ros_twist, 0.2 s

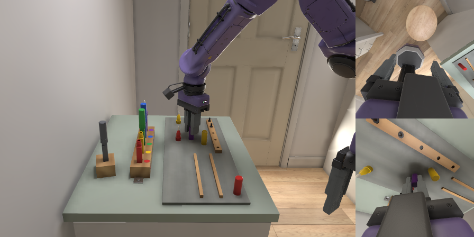R 338 -549 45, 0 0 -100, -9 100 0, 17. L 475 -7 165, 0 0 -100, 0 -100 0, 94. Camera 834 57 421, -54 -74 -40, -82 58 3

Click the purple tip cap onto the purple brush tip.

right_twist: {linear: {x: 0.007, y: -0.006, z: 0.133}, angular: {x: 0.01, y: 0.00, z: 0.09}}
right_gripper: {position: 0.000}
left_twist: {linear: {x: 0.000, y: 0.000, z: 0.000}, angular: {x: 0.00, y: 0.00, z: 0.00}}
left_gripper: {position: 0.094}
